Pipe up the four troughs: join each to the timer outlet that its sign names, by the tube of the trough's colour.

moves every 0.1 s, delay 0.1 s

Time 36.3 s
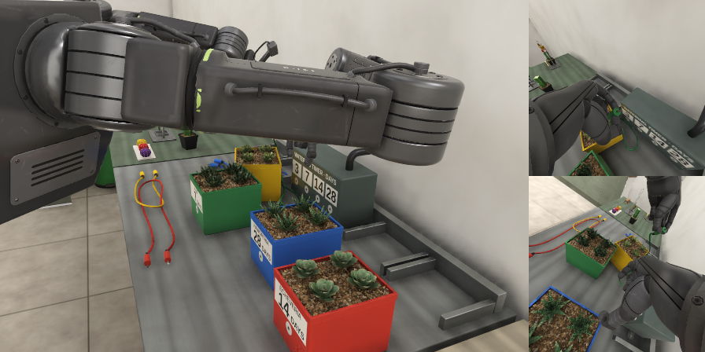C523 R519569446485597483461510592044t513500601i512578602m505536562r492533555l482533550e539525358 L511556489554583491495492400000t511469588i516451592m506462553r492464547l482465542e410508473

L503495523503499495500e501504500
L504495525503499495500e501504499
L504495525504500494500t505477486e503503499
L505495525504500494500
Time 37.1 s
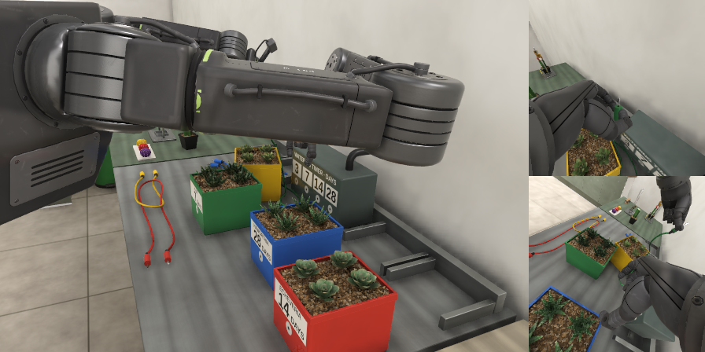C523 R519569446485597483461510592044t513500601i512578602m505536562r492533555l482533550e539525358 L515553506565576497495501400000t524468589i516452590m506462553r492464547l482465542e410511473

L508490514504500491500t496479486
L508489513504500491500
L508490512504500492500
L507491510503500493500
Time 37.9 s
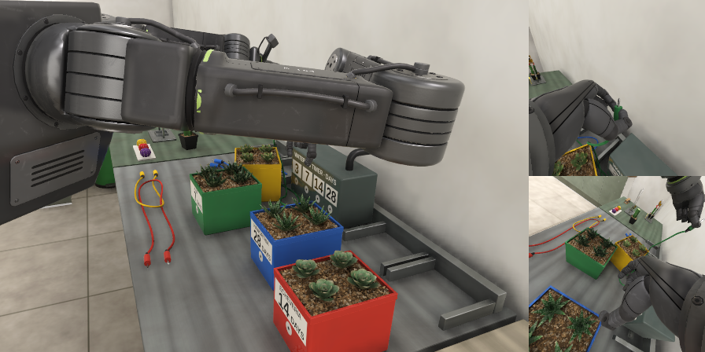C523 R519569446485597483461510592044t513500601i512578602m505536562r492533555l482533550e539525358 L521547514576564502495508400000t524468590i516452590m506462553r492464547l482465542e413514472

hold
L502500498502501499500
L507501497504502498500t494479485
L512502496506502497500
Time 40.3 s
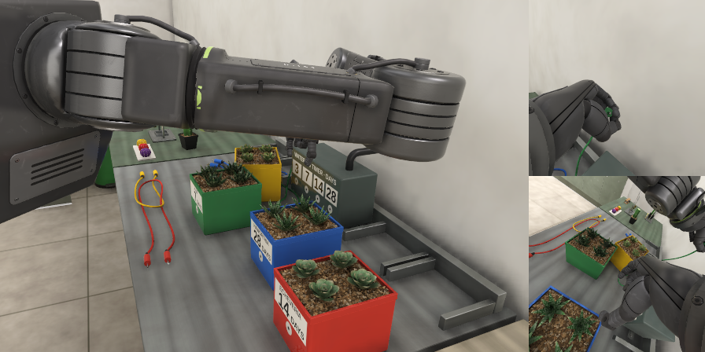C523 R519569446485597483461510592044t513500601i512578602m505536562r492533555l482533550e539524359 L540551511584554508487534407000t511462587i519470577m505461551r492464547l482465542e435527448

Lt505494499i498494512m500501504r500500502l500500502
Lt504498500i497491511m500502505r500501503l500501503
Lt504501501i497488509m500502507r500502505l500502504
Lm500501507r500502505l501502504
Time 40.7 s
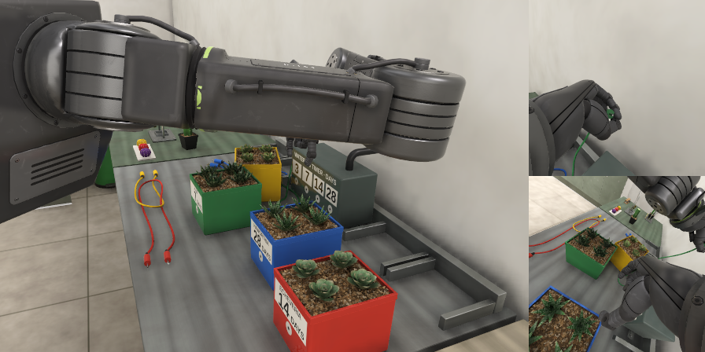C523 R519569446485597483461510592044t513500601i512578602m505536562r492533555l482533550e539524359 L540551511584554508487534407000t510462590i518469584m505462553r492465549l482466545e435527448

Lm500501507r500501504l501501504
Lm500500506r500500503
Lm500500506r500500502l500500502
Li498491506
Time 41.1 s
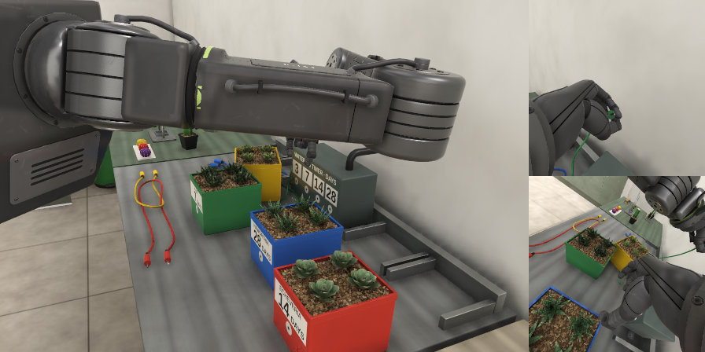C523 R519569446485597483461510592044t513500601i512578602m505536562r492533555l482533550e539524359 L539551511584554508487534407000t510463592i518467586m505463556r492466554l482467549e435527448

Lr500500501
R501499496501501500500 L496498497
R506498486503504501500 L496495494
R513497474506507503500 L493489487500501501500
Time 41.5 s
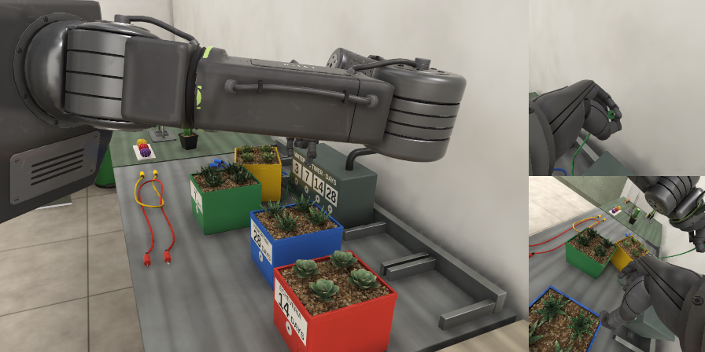C523 R519569445485597484462509592044t513500601i512578602m505536562r492533555l482533550e539524358 L540551511584554508488534407000t510463592i518467586m505463556r492466555l482467550e435527448

R520497461510511505500 L488481479499501501500
R525496453512513505500 L485474470498502502500e467493538
R527496449514514505500 L482469461496502503500e471482532
R528495448514514505500 L480470453495503504500e476479526
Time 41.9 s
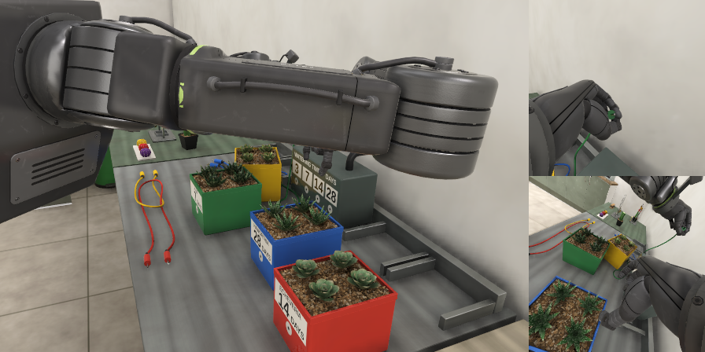C523 R527568433478598498474496597044t513500601i512578602m505536562r492533555l482533550e538522341 L537545504583555507486532406000t510463592i518467586m505463556r492466555l482467550e424528461

R528496448514514504500 L478476448492504506500e477480521
R528496449514515504500 L477486446491505508500
R526497451514514503500 L477501446489507510500
R524497455513513502500 L477513446488508512500
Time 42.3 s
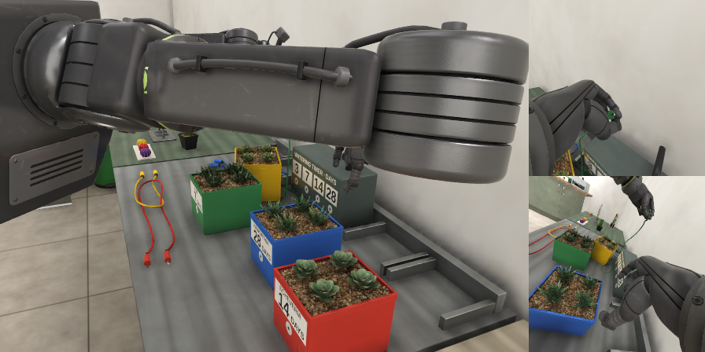C523 R537567415474595519492478597044t513500601i512578602m505536562r492533555l482533550e530514319 L530538485579561498481523405000t510463592i518467586m505463556r492466555l482467550e415522470

R520497462510510501500 L478523448488508513500e492501505
R514498473507508501500 L479527450488509514500
R507499485504504500500 L479529453489509514500
R502499494 L481527457490509513500
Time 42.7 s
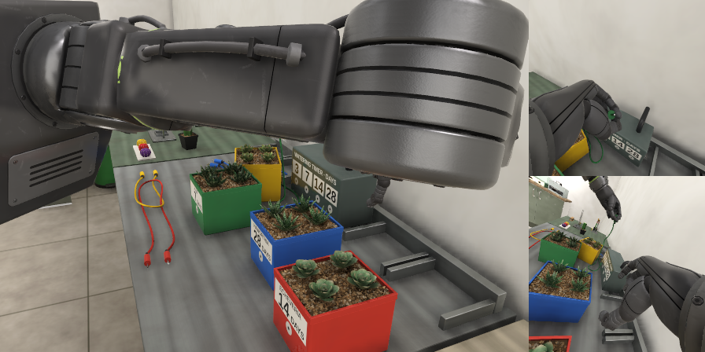C523 R544566403476591534504466594044t513500601i512578602m505536562r492533555l482533550e521510307 L522546467568571482469506405000t510463592i518467586m505463556r492466555l482467550e412522472

L484522464491507511500
R498499500500500500500 L488516474493505508500
L493508485
L496503493499502502500
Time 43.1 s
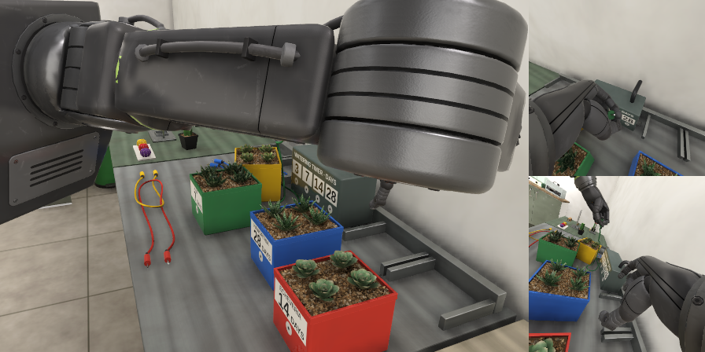C523 R544566403476591534505466594044t513500601i512578602m505536562r492533555l482533550e520510306 L517553455558576470462492408000t510463592i518467586m505463556r492466555l482467550e411525472

Lm500501506e503495499
hold
hold
hold
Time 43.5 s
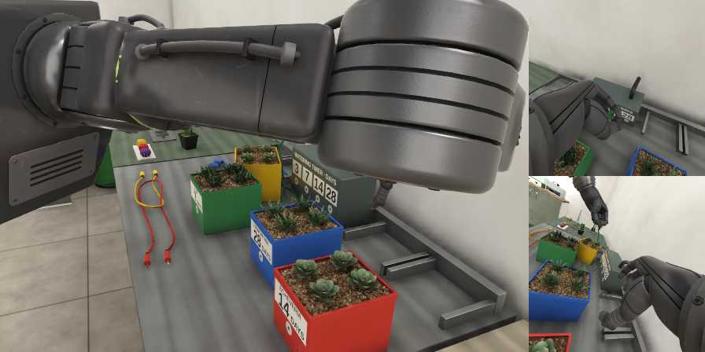C523 R544566403476591534505466594044t513500601i512578602m505536562r492533555l482533550e520510306 L517554454557577469461492408000t510463592i518467586m505463557r492466555l482467550e411524472

hold
L502499495
L507499489500501501500
L515500479500502502500e521489486
Re501503500 L519501471501502504500e528483481
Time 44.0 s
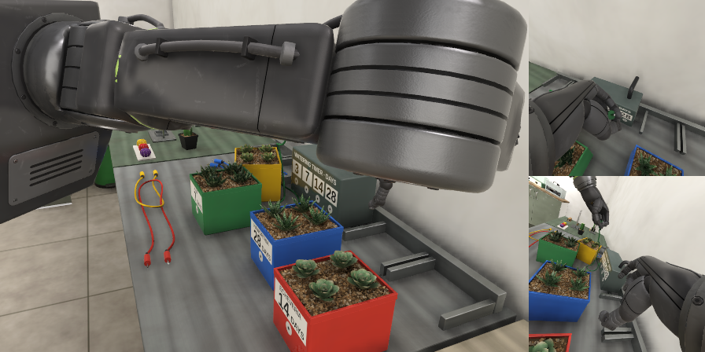C523 R544566403476591534505466594044t513500601i512578602m505536562r492533555l482533550e520510306 L518554452556577469461491408000t510463592i518467586m505463557r492466555l482467550e413524471

L515506461502504506500e529485478
L504512456502505509500
L481518466502505509500
L459522482502505508500
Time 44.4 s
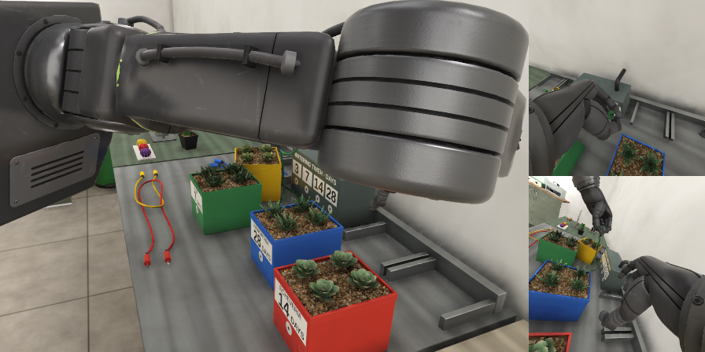C523 R545566403476591534505466594044t513500601i512578602m505536562r492533555l482533550e520511306 L523557439548582468457489410000t510463592i518467586m505463557r492466555l482467550e422519465

L444527494502505507500e473505522
L440530496501505507500e472496522
L442534492501504507500e475496518
L445538488501504507500e478504514
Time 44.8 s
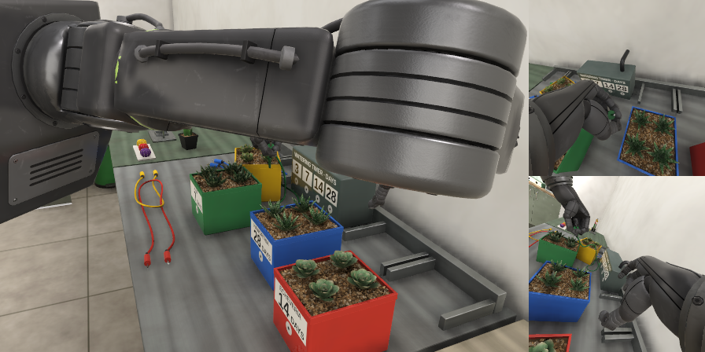C523 R544566403476591534505466594044t513500601i512578602m505536562r492533555l482533550e520511306 L505567435539586467453488412000t510463592i518467586m505463557r492466555l482467550e415520470

L449540484502504507500e483511510
L452544482502505507500e487518506
L457548479502505507500e495522500
L464550476502504507500
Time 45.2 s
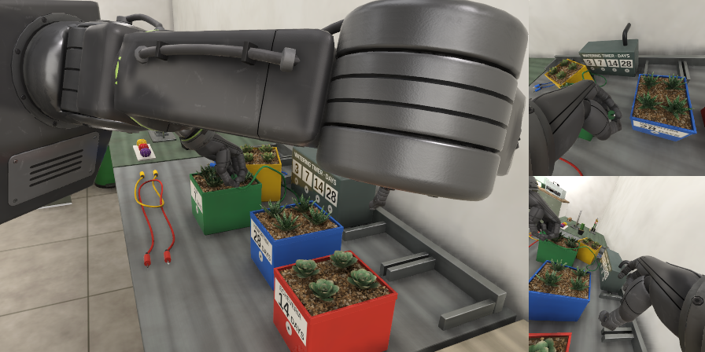C523 R544566403476591534505466594044t513500601i512578602m505536562r492533555l482533550e520511306 L488581429531589468450486414000t510463592i518467586m505463557r492466555l482467550e408523474

L474551472502504507500
L483550471502504507500
L489547472502504506500e516528482
L493543476501503505500e512531481
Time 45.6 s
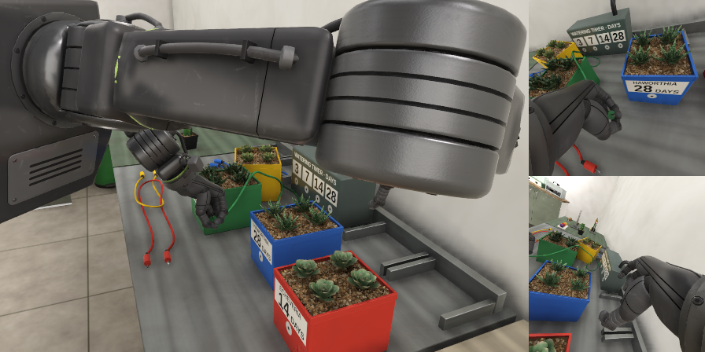C523 R544566403476591534505466594044t513500601i512578602m505536562r492533555l482533550e520511306 L479599420522592468447484417000t510463592i518467586m505463557r492466555l482467550e410533471

L495537481501502503500e504535483
L496533485501502502500e497537485
L497527491e495530488
L498522495e494525490
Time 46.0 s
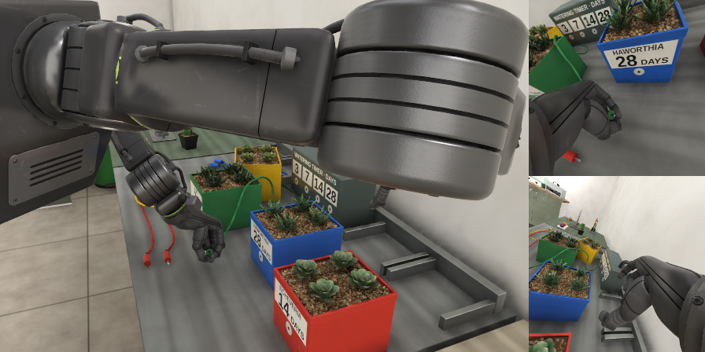C523 R544566403476591534505466594044t513500601i512578602m505536562r492533555l482533550e520511306 L478613414517594469445483418000t510463592i518467586m505463557r492466555l482467550e412545465

L499516498e495517494
L499510499500500500500
L498505500
hold
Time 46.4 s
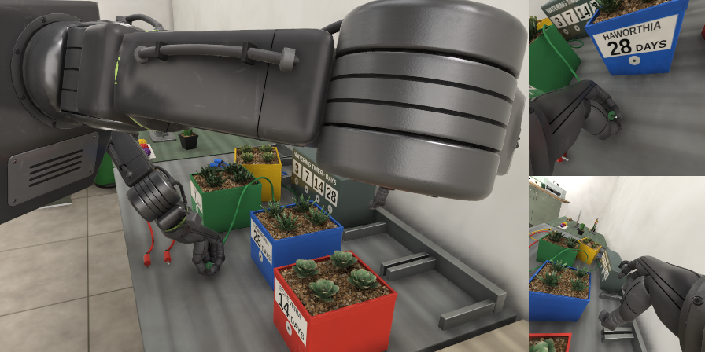C523 R544566403476591534505466594044t513500601i512578602m505536562r492533555l482533550e520511306 L478618413517594469445483418000t510463592i518467586m506464556r492466555l482467550e410552463

hold
R499499500
hold
L500500499
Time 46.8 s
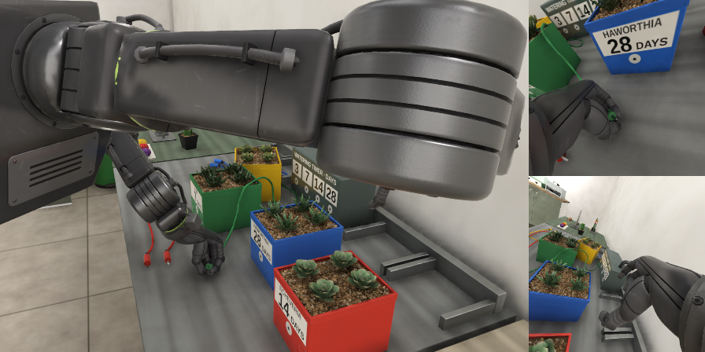C523 R544566403476591534505466594044t513500601i512578602m505536562r492533555l482533550e520511306 L477619413516594469445483418000t510463592i518466586m506464558r492466555l482467550e410552463

L501499495499501500500
L502497489499502500500e501508493
L504495481499504500500e501514489
L505494475499505500500e501518485
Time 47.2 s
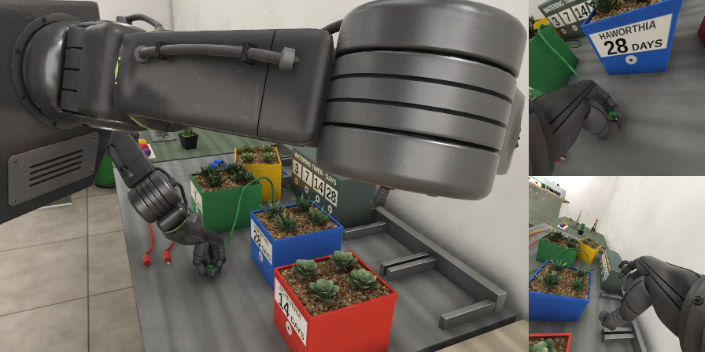C523 R544566403476591534505466594044t513500601i512578602m505536562r492533555l482533550e520511306 L478618411516594469444482419000t510463592i518466586m506464558r492466555l482467550e411553462

L507494472498506499500e502520483
L507496471498506499500e502520481
L507499471498507499500e501522479
L507501471498507500500e501521477
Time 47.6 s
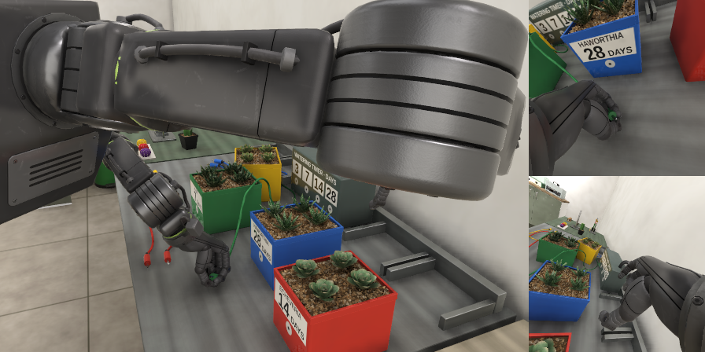C523 R544566403476591534505466594044t513500601i512578602m505536562r492533555l482533550e520511306 L481617401514593466438481424000t510463592i518466586m506464559r492466555l482467550e411560456

L507504472498506500500e501522475
L507505472498506499500e501520475
L505505478499504499500e499517479
L503503485499503499500e498513484
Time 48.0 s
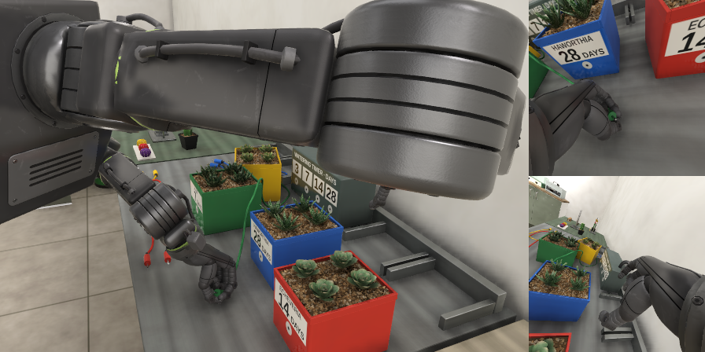C523 R544566403476591534505466594044t513500601i512578602m505536562r492533555l482533550e520511306 L484618391511592463433479429000t509464592i518465586m506464558r492466555l482467550e412567448

hold
L499501497500501500500
hold
hold
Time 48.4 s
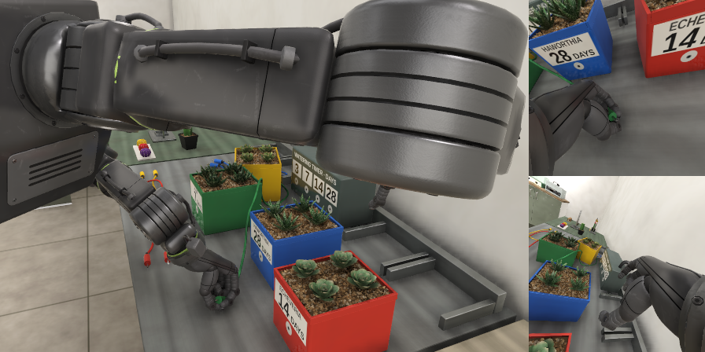C523 R544566403476591534505466594044t513500601i512578602m505536562r492533555l482533550e521511306 L485618389510592462431479431000t509464592i518465587m506464558r492466555l482467550e411570444

hold
Lt505501499i498491505
Lt504510500i497482505e497505497
Lt503519500i496472505
Lt503519498i496472503
Lt501517497i498480499
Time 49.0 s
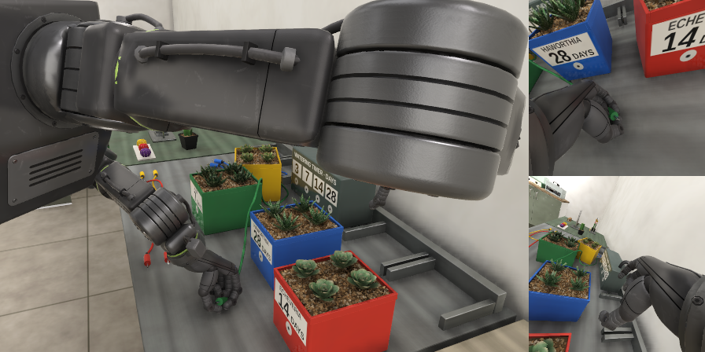C523 R544566403476591534505466594044t513500601i512578602m505536562r492533555l482533550e520511306 L485618388510592462431479431003t512473593i515450592m506464561r492466555l482467550e410571444

Lt501509499i498486499
Lt501504499i499489499
Li499492500
Le498502497
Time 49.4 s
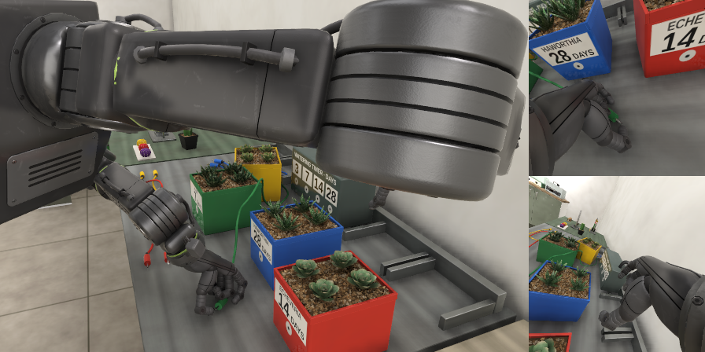C523 R544566403476591534505466594044t513500601i512578602m505536562r492533555l482533550e520511306 L484618388510592462431479431028t513488591i513432590m505464562r492466555l482467550e410571443

hold
L499500500i499497502e495507494
Li499498502m499499500e494508494
hold
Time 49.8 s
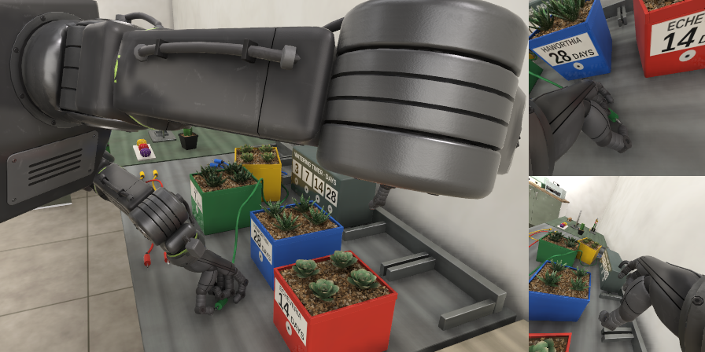C523 R544566403476591534505466594044t513500601i512578602m505536562r492533555l482533550e521511306 L484618388510592462431479431029t513488590i513430590m505464562r492466555l482467550e409572443

Li499499502e494508494
hold
L499500500i500500502m501500500e493509492
Li500500502e494507493
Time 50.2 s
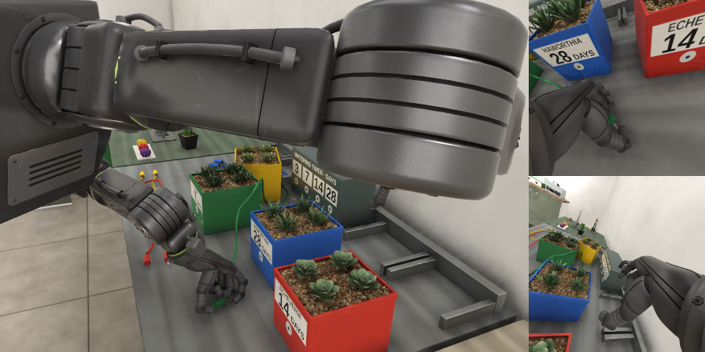C523 R544566403476591534505466594044t513500601i512578602m505536562r492533555l482533550e521511306 L485618389510592462431480431029t513488590i513431591m505463562r492466555l482467550e408575441

hold
Li500501502
hold
hold
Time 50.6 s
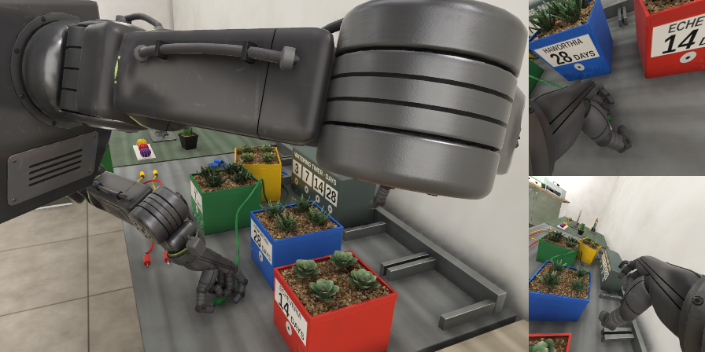C523 R544566403476591534505466594044t513500601i512578602m505536562r492533555l482533550e521511306 L485618389510592462431480431028t513488590i513431592m506463562r492466555l482467550e406577439

L497489499500502500500t500495500i500505500e512483516
L493478499500506499500t501490500i501510499e519470528
L487475499500512499500t501490500i501509499e510474530
L481480500501518499500t501493500e492491521
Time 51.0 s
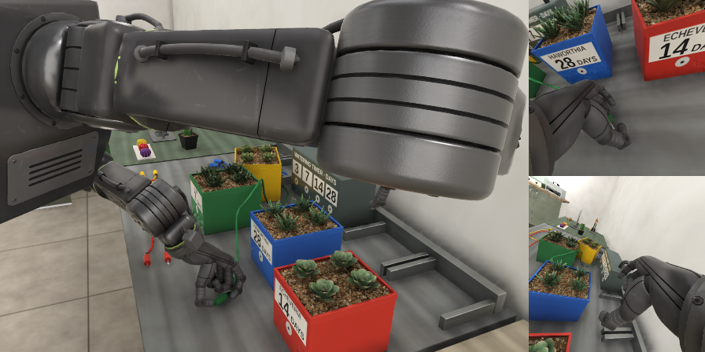C523 R544566403476591535505466594044t513500601i512578602m505536562r492533555l482533550e520511306 L484613388510592462428481433019t513482590i514438592m506463562r492466555l482467550e409572443

L477487500501522498500t500498501i500501500e482500517
L476492499501524497500t500500499i501507497m500501499r500500499e483495520
L476494499501524497500t499506500i500502500m500501500r500500501e487489523
L477495499501524497500t501500500i500502501e489486524
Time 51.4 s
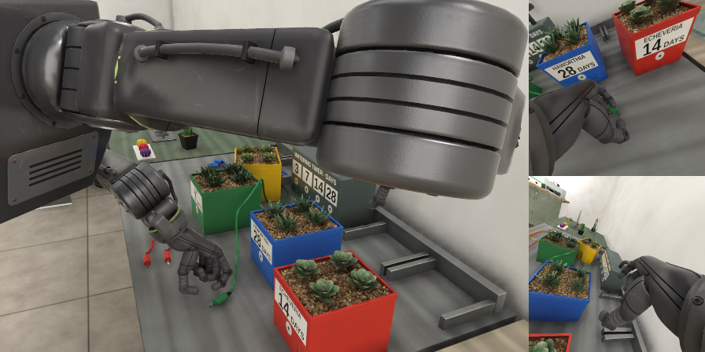C523 R544566403476591534505466594044t513500601i512578602m505536562r492533555l482533550e520511306 L476609388502593462413483454012t514478590i515444590m506463562r492466555l482467550e405570451

L478496500501523497500t501492498i501506499m499500500r500500499e487489521
L479496500500523497500t502480492i503516491m500500498r500500497l500500498e486490519
L483496502500523497500t500499500i500499500m500499500r499500500l500500501
L489496503500524497500r500500501l500500501
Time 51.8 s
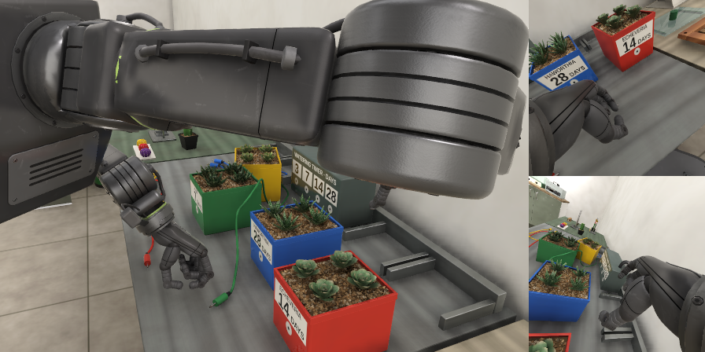C523 R544566403476591534505466594044t513500601i512578602m505536562r492533555l482533550e521511306 L469608388495593464403487480000t515468587i516454587m505464561r492466554l482467549e400565458

L497497507500524497500m500500502
L504497510499524497500
L510498513499523497500
L514498514499523497500
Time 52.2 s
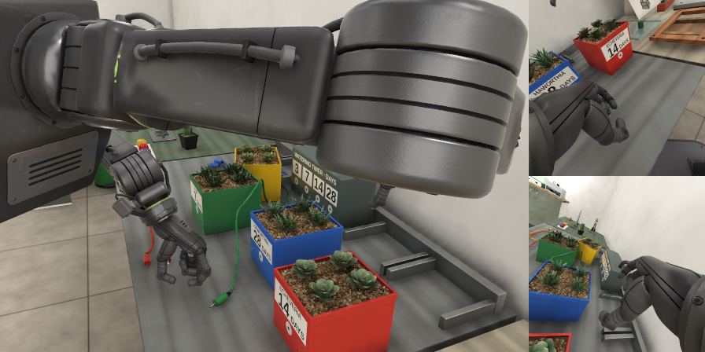C523 R544566403476591534505466594044t513500601i512578602m505536562r492533555l482533550e521511306 L468607391488593466401491509010t514477590i515444591m505464563r492466555l482467550e400558465

L517498514499523497500
L518498515498523497500
L518498515498523497500
L518498516498523497500
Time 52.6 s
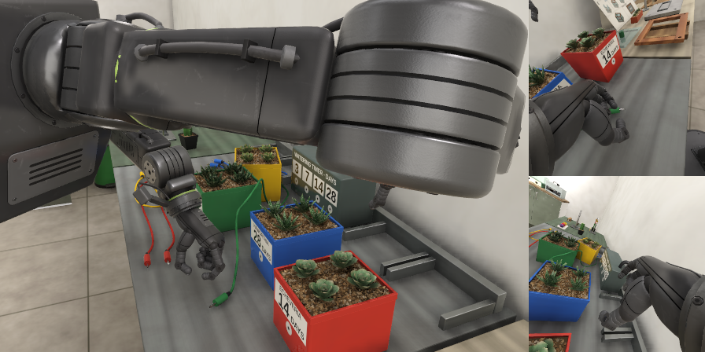C523 R544566403476591534505466594044t513500601i512578602m505536562r492533555l482533550e520511306 L473607396482593469407495537011t514477590i515444591m505464563r492466555l482467550e406547468

L516498514498521497500
L513498511498517497500
L508498507498513498500
L505499504499509498500
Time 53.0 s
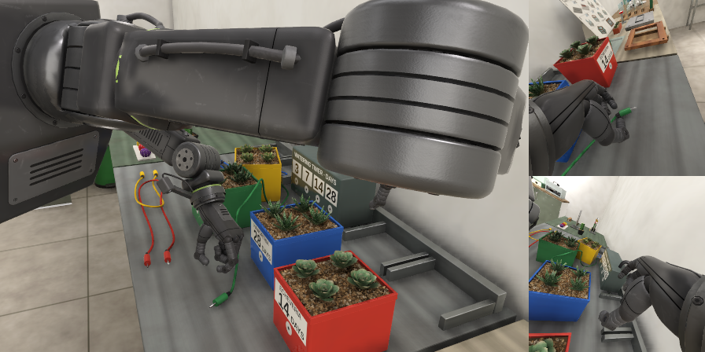C523 R544566403476591534505466594044t513500601i512578602m505536562r492533555l482533550e520511306 L479606401478593471418499558011t514477590i515444591m505464563r492466555l482467550e411543467

hold
L500500501
L499499500500501500500
hold
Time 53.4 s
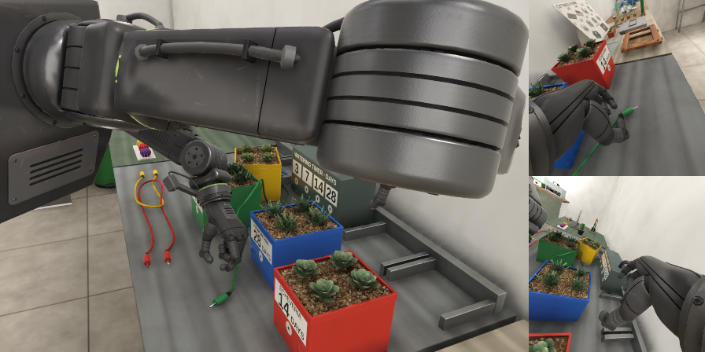C523 R544566403476591534505466594044t513500601i512578602m505536562r492533555l482533550e520511306 L480606402478593472422500563011t514477590i515444591m505464563r492466555l482467550e411545466

L499499500
hold
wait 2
L502506497
L505512495
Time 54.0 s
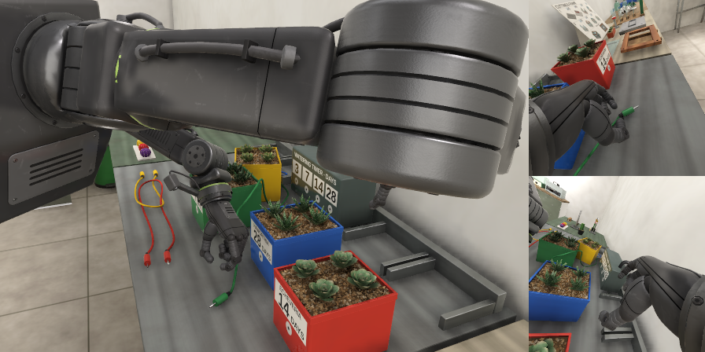C523 R544566403476591534505466594044t513500601i512578602m505536562r492533555l482533550e520511306 L481606402477593472422500563011t514477590i515444591m505464563r492466555l482467550e411545466

L508518493e506519485
L509519493501501500500e504525482
L508520493e502528480
L506520494e500526480
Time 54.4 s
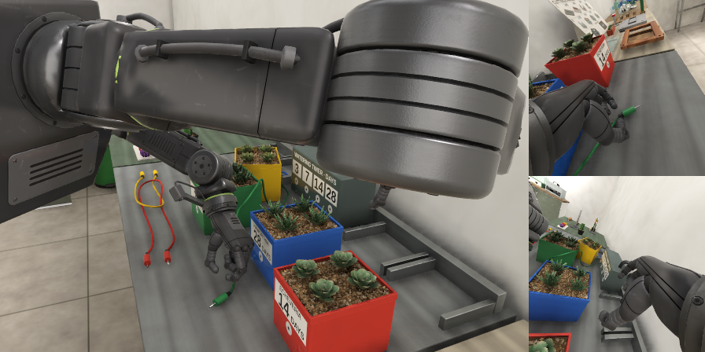C523 R544566403476591534505466594044t513500601i512578602m505536562r492533555l482533550e520511306 L483611400477593472423500563011t514477590i515444591m505464563r492466555l482467550e413550462

L504517495500500499500e499521483
L502514497e499517487
L501510498e499513490
L500506499e499510492
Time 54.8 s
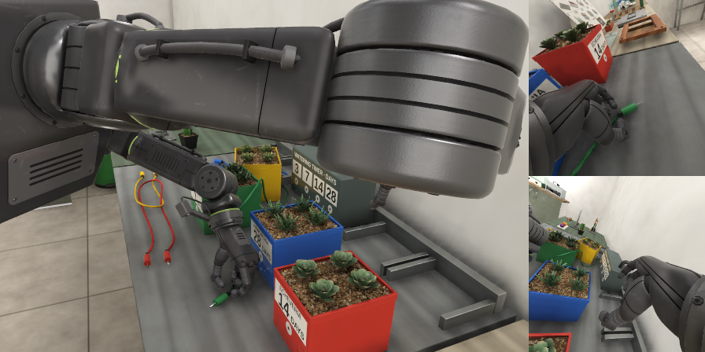C523 R544566403476591534505466594044t513500601i512578602m505536562r492533555l482533550e520511306 L485618399477593472423500564011t514477590i515444591m505464563r492466555l482467550e413558456

L499503499
hold
hold
Lt500497500i500503500
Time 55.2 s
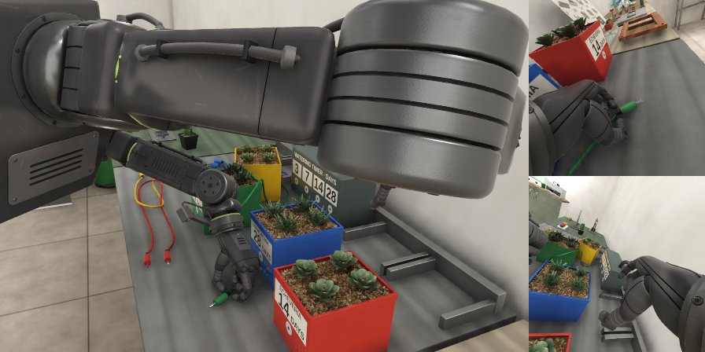C523 R544566403476591534505466594044t513500601i512578602m505536562r492533555l482533550e520511306 L486619398477593472423500564011t514477590i515444591m505464563r492466555l482467550e412561454

Lt500495500i500505500
Le499504497
Li500505500
Li500505500
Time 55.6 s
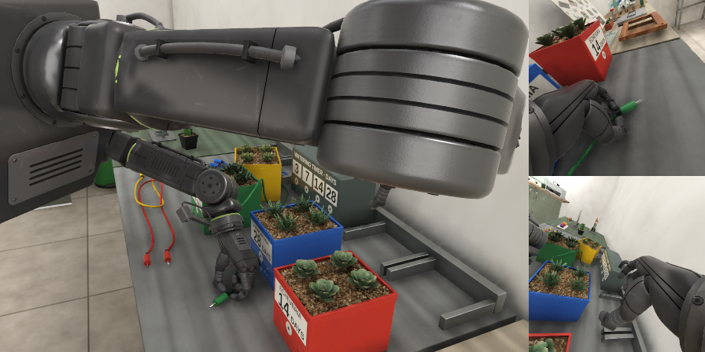C523 R544566403476591534505466594044t513500601i512578602m505536562r492533555l482533550e520511306 L486619398477593472423500564005t514473590i515448592m505464563r492466555l482467550e412561454

Lt500499500i500505500
Lt500498500i500505500
Lt500497500i501505500
Lt500496500i501505499
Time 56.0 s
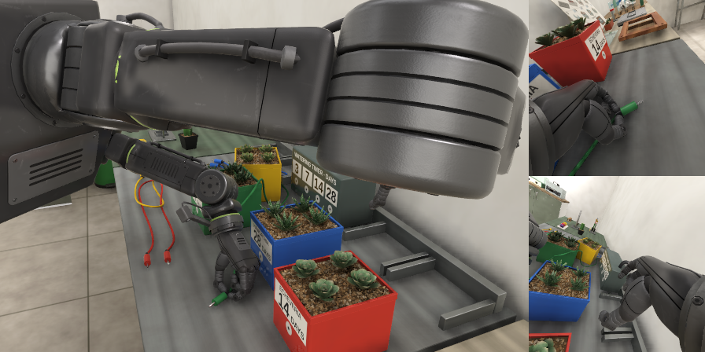C523 R544566403476591534505466594044t513500601i512578602m505536562r492533555l482533550e520511306 L486619398477593472423500564000t514472590i515454592m505464563r492466555l482467550e412562453

Lt500498499i500503498
Lt501493497i501507496m500500498r500500498l500500498
Lt501490495i502510494m500500497l501500498
Lt501492497i502508496r500500497
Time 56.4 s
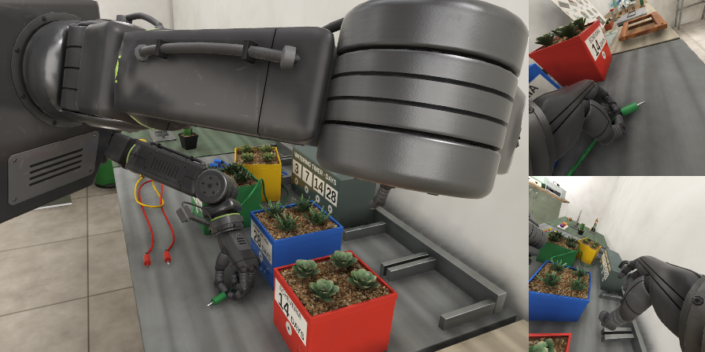C523 R544566403476591534505466594044t513500601i512578602m505536562r492533555l482533550e520511306 L486619398477593472423500564000t515471590i516455592m505464562r492466554l482467549e412562453

Lt501495498i501505497m500500497l501499498
Lm500500497r500500498
Lr500500498l500500498
Lm500500497r500500498l500500498
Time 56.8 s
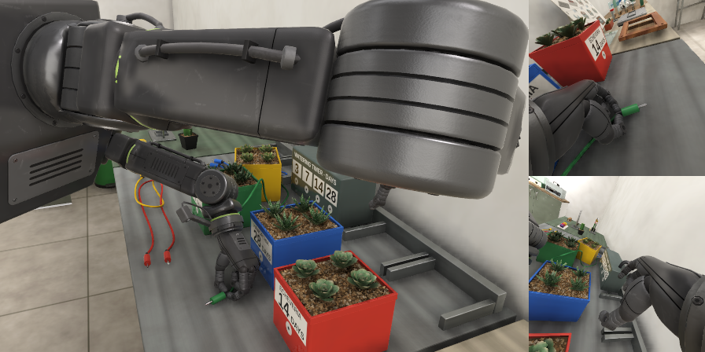C523 R544566403476591534505466594044t513500601i512578602m505536562r492533555l482533550e520511306 L486619398477593472423500564000t514470590i516455592m505464558r492466552l483466547e412562453

hold
Lt501495498m500500497r500500498l500500498
hold
R499499502 L499498500t501494497i501507496m500499499r500499498l500499499
R502501512498498500500 L499493500t501489495i502510494e500501499
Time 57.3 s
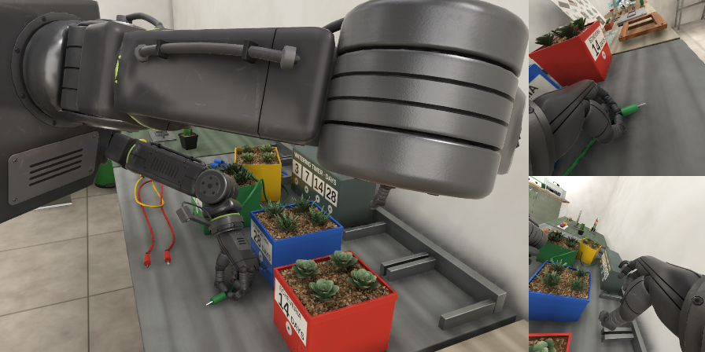C523 R544566403476591534505466594044t513500601i512578602m505536562r492533555l482533550e520511306 L486619398477593472423500564000t514470590i516455592m506464554r492466549l482467544e412562453

R506502526497497500500 L498487500t502486493i503513491l500499499e497501501
R510505543495495500500 L493478505501497500500m500499499r499499499l500499499e490500509
R511506554493494499500 L486472511502492501500e483496519
R507507561492493498500 L477471521503486502500t502485492i503515490e473491529
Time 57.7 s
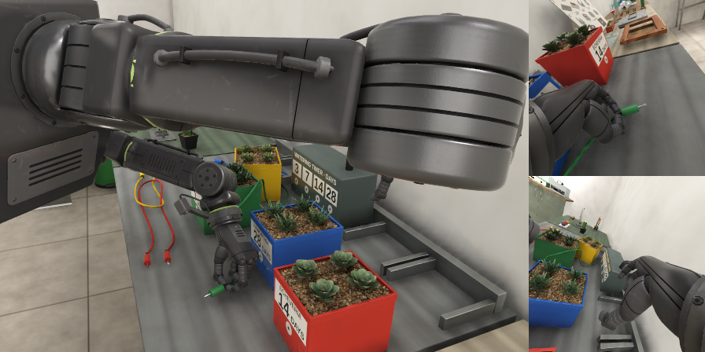C523 R547568413474592530501470595044t513500601i512578602m505536562r492533555l482533550e526513313 L485614399478594473422499562000t514470590i516455592m506462554r492465548l482465543e410562454

R501507564492492498500 L469473528504482503500t503483489i504517487r500499499
R491507563492492498500 L465478531504479504500t504480487i505519485
R482507561491491497500 L465482530504478504500t504478485i505521482
R474508559491491497500 L468486528503478505500t505476482i506522479
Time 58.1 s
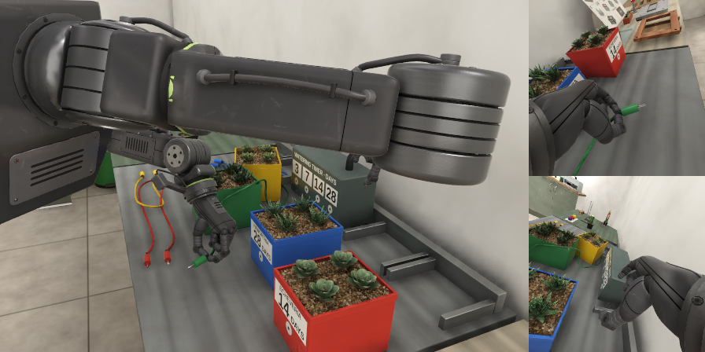C523 R547571434473595517490480597044t513500601i512578602m505536562r492533555l482533550e536521334 L475605409481594473410494543000t514469590i516456592m506462553r491464547l482465543e399559465

R470508557491491497500e508509563 L472489525503478505500t505474480i506524477
R467508556491492497500e504504565 L477493523503478506500
R464508554492492496500 L482495520503478506500
R460508550492492496500 L485497517503478506500
